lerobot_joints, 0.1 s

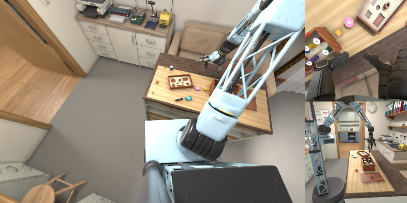R joints 31 40 2 105 4 34 -69, 643 -313 189, 5 4 -100, 81 59 7, 42, tips 0 -34 176, 30 122 159, 0 31 178, -30 125 157. Torso joints 662. Camera 1 200 951, 43 -2 -90, -5 -100 0
{"j1.pos": 31.2, "j2.pos": 39.9, "j3.pos": 2.0, "j4.pos": 104.9, "j5.pos": 4.2, "j6.pos": 33.8, "j7.pos": -69.2, "grip.pos": 27, "thumb_x.pos": 0.0, "thumb_y.pos": -33.6, "thumb_z.pos": 176.1, "index_x.pos": 30.3, "index_y.pos": 122.2, "index_z.pos": 159.3, "middle_x.pos": 0.0, "middle_y.pos": 31.4, "middle_z.pos": 178.2, "ring_x.pos": -30.3, "ring_y.pos": 124.6, "ring_z.pos": 156.9, "t1.pos": 661.6}

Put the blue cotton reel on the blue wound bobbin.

{"j1.pos": 24.9, "j2.pos": 41.2, "j3.pos": 0.8, "j4.pos": 104.4, "j5.pos": 5.4, "j6.pos": 32.6, "j7.pos": -63.7, "grip.pos": 28, "thumb_x.pos": 0.0, "thumb_y.pos": -33.7, "thumb_z.pos": 176.0, "index_x.pos": 30.3, "index_y.pos": 125.7, "index_z.pos": 155.8, "middle_x.pos": 0.0, "middle_y.pos": 31.6, "middle_z.pos": 178.2, "ring_x.pos": -30.3, "ring_y.pos": 124.6, "ring_z.pos": 156.8, "t1.pos": 661.9}
